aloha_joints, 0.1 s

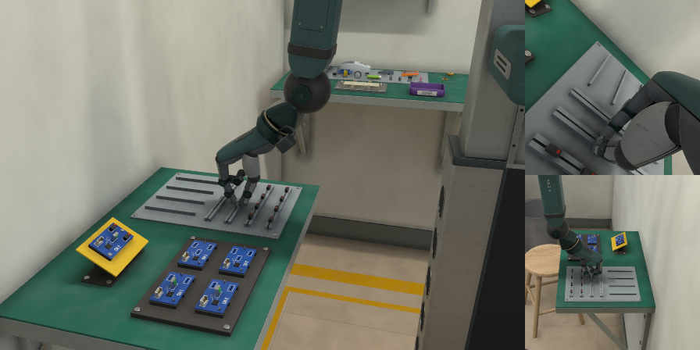R joints 95 59 116 -33 -1, 28 -496 22, -1 -1 -100, -8 -100 2, 0, tips 15 37 124, 16 56 125, 7 43 72. Torso joints 755. Base. Camera 793 -258 427, -88 -22 -41, -24 97 0
[1.664, 1.026, 2.022, -0.569, -0.018, 0.00, 0.015, 0.037, 0.124, 0.016, 0.056, 0.125, 0.007, 0.043, 0.072, 0.755, 0.000, 0.000, 0.000]

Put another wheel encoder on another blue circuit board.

[1.664, 1.018, 2.027, -0.565, -0.017, 0.00, 0.015, 0.038, 0.124, 0.016, 0.054, 0.125, 0.007, 0.043, 0.071, 0.755, 0.000, 0.000, 0.000]
